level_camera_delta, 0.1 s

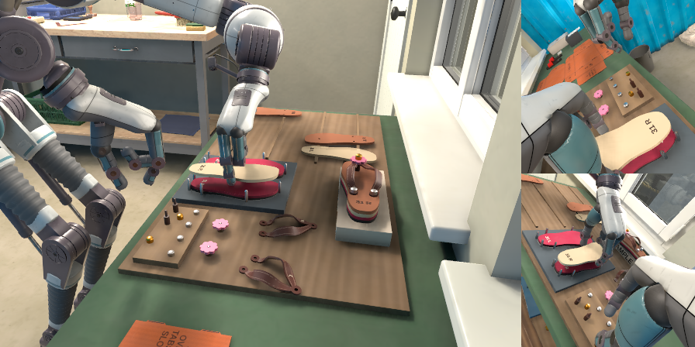R -211 328 607, 0 100 0, 95 0 32, 12, tips 22 35 153, 23 81 155, 8 55 93. L -51 385 756, 0 100 -1, 20 1 98, 38, tips 22 -17 154, 21 -98 155, 9 -55 84. Base. Camera 464, 0 47 88, 100 0 0

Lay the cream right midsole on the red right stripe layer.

R500500500500500500501t500500500i500500500m500500500 L500512499500499500485t500496500i501503500m500500500 B500500500
